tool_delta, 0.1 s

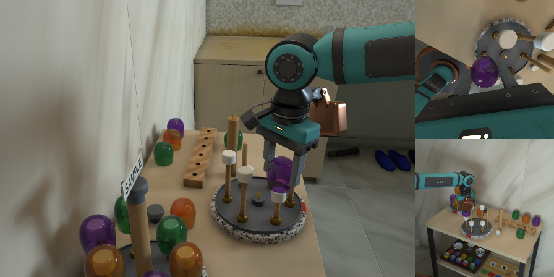R 148 384 572, 0 100 0, -63 0 78, 56. Camera 1316, 0 47 88, 100 0 0

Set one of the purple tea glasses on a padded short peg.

R500500521500500500497
